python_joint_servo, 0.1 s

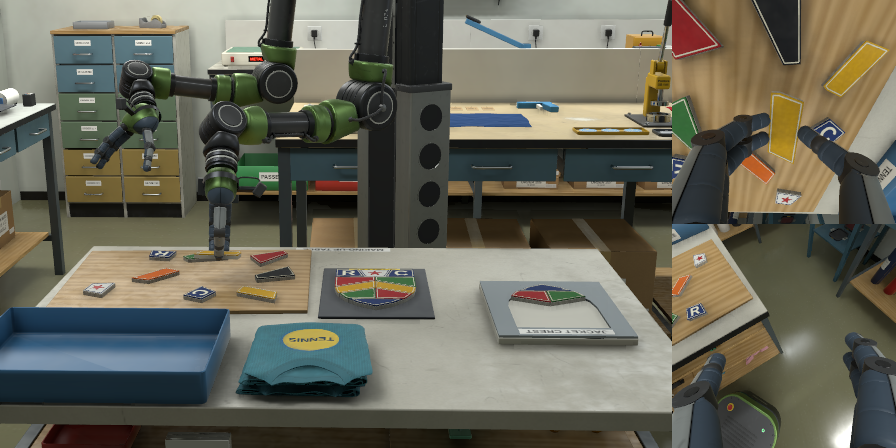R joints 11 0 100 56 -99 43, 543 -151 998, 54 36 -76, 52 -85 -3, 126, tips 0 -75 146, 12 74 147, -12 74 147. L joints 7 0 95 141 71 68, 510 345 922, 10 6 -99, 38 92 10, 30, tips 0 23 145, 12 -23 147, -12 -23 147. Torso joints 780. Base. Camera 1111 1886 1435, -46 -84 -27, -87 48 0
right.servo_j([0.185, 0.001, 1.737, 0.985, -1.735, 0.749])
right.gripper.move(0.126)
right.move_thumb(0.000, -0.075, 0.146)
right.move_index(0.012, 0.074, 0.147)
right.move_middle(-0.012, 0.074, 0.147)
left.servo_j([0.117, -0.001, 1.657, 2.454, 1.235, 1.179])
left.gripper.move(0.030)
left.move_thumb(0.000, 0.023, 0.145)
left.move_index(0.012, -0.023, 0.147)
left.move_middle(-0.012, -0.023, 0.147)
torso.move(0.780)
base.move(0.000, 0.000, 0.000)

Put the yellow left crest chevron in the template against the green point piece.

right.servo_j([0.184, 0.002, 1.736, 0.985, -1.735, 0.750])
left.servo_j([0.246, -0.123, 1.788, 2.358, 1.019, 1.165])
left.gripper.move(0.015)
left.move_thumb(0.000, 0.017, 0.143)
left.move_index(0.012, -0.018, 0.145)
left.move_middle(-0.012, -0.018, 0.145)
